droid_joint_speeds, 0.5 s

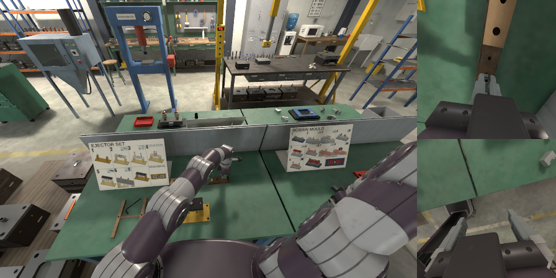R joints 60 12 24 104 0 40 -60, 239 -500 258, 0 0 -100, 0 -100 0, 94. L joints -32 78 7 40 1 53 125, 536 -108 58, 1 -1 -100, 100 7 0, 12. Torso joints 830. Base. Camera 26 -5 861, 72 -1 -69, -2 -100 0

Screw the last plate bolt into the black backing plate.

[0.00, 0.00, 0.00, 0.00, 0.00, 0.00, 0.00, 0.00, 0.07, -0.87, 0.33, 0.78, 0.00, -0.23, 0.25, 1.00, 0.000, 0.000, 0.000, 0.000]
